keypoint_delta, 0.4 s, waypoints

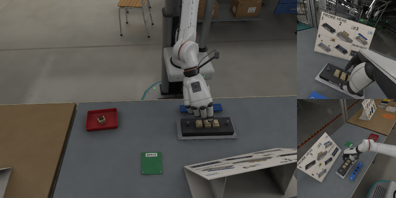R 237 731 556, 33 94 0, 1 0 -100, 27, tips 22 33 177, 22 101 178, 9 61 105, -14 57 92, -31 55 84. Base. Camera 840, -3 75 66, 100 4 0

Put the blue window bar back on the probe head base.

R503499506494502504494502496t500500500i500499500m500500500r500500501l500500501 B500500500
